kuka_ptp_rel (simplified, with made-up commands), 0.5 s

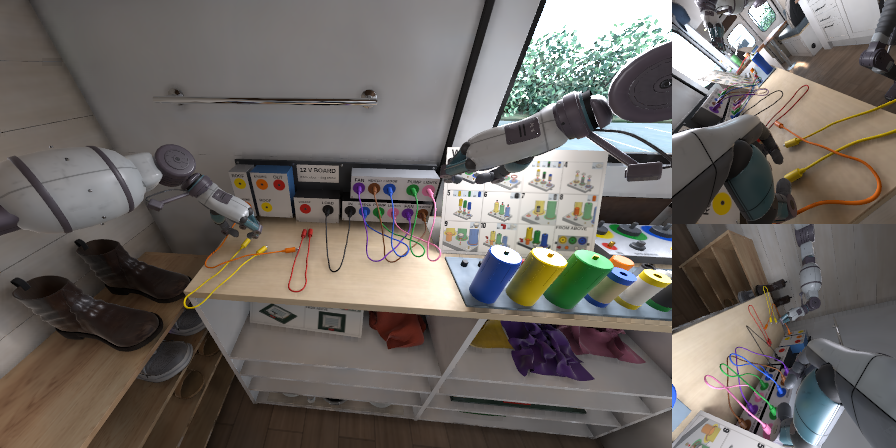R joints 147 75 -95 120 102 -49 -54, 708 -280 253, 64 -6 -77, 9 100 -1, 14, tips 24 34 133, 26 82 136, 9 54 93. L joints 124 57 -93 88 123 -64 -81, 793 275 32, 20 -4 -98, 16 99 0, 13, tips 24 -35 133, 26 -83 135, 9 -54 92. Torso joints 288. Base. Head 0 35. Camera 263 0 454, 81 0 -58, 0 -100 0

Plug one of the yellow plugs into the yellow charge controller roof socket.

R: PTP_REL {A1 -0.14, A2 -0.02, A3 -0.10, A4 -0.03, A5 -0.06, A6 0.13, A7 -0.04}
R: GRIP(13.8)
L: PTP_REL {A1 -1.97, A2 1.74, A3 -0.46, A4 2.54, A5 -1.98, A6 7.91, A7 -3.22}
L: GRIP(13.8)
SET_torso({t1 1.2})
